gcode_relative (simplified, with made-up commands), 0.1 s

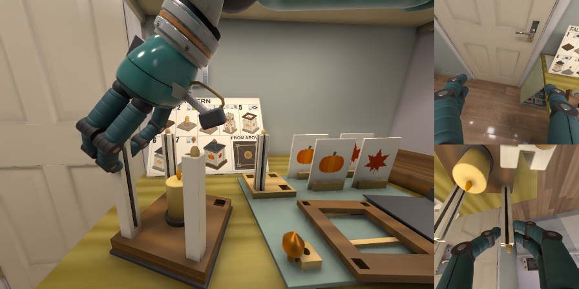R 389 128 157, 13 61 -78, -98 20 0, 17, tips 0 -17 145, 12 18 146, -12 16 147. L 318 472 316, 75 15 -64, 21 -98 1, 126, tips 0 75 145, 12 -74 147, -12 -74 147. Base. Head 0 14. Camera 200 0 215, 97 0 -24, 0 -100 0

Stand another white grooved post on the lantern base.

T1 G91 G1 X-0.1 Y-0.4 Z3.7 A0.0 B0.0 C0.0 S22.7
T1 M100 (thumb) 0.0 -2.9 0.3
T1 M100 (index) 0.0 1.3 0.1
T1 M100 (middle) 0.0 1.5 0.2
